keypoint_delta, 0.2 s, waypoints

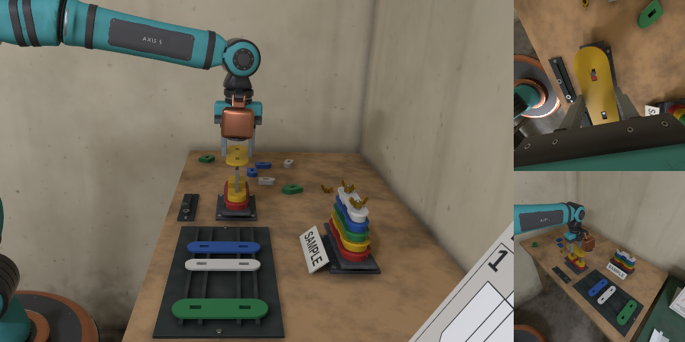R -38 314 1039, 0 100 0, 100 0 4, 52. Camera 465, 1 33 94, 100 -3 0

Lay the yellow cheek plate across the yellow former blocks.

R500539500510500500490500500
